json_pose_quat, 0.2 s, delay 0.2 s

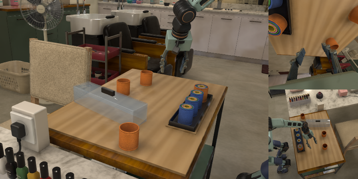R 542 -155 120, 20 -41 -89, 88 47 -1, 73. Base. Camera 231 885 443, 40 -84 -37, -90 -44 4
{"arm": {"position": [0.542, -0.155, 0.120], "rotation": [0.196, 0.501, 0.833, -0.126], "gripper": 0.073}, "base": [0.000, 0.000, 0.000]}

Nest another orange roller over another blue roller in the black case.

{"arm": {"position": [0.635, -0.177, 0.120], "rotation": [0.201, 0.494, 0.837, -0.122]}}
